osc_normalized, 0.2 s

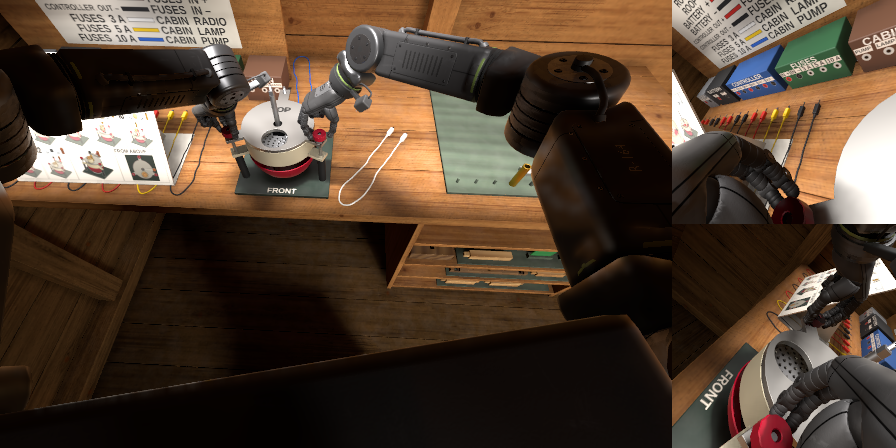R 613 -49 988, 0 -1 -100, 26 97 -1, 29, tips 12 19 105, 20 61 106, 5 60 105, -8 34 53, -18 33 47. L 654 152 986, 0 -1 -100, -78 -62 1, 29, tips 15 -18 104, 20 -59 105, 5 -59 105, -8 -33 51, -18 -33 46. Base. Camera 121 -11 1444, 49 -7 -87, -15 -99 0

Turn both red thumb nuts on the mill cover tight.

[0.001, -0.001, 0.000, 0.007, 0.004, 0.120, 0.38, 0.001, -0.006, -0.005, 0.002, -0.007, 0.001, 0.001, -0.025, -0.001, 0.000, 0.000, 0.008, 0.001, 0.000, 0.011, 0.005, -0.002, 0.001, 0.002, -0.002, 0.129, 0.52, -0.004, -0.004, 0.000, 0.000, 0.021, 0.000, 0.000, 0.019, 0.000, 0.000, 0.000, 0.013, 0.000, 0.000, 0.013, 0.000, 0.000, 0.000]
